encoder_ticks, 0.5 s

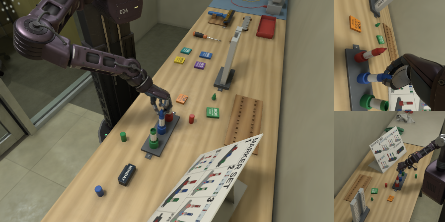R joints 84 55 -117 116 27 -33 32, 479 -146 129, 32 -18 -93, 52 85 1, 9, tips 12 27 104, 19 49 105, 5 48 105, -9 36 47, -18 35 42. Torso joints 731. Base. Camera 872 -503 695, -49 48 -73, 68 73 2
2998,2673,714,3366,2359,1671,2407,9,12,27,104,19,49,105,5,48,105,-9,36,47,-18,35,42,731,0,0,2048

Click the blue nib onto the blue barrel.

3003,2682,718,3386,2360,1661,2409,33,13,12,105,20,65,105,5,65,105,-9,34,49,-18,34,45,731,0,0,2048
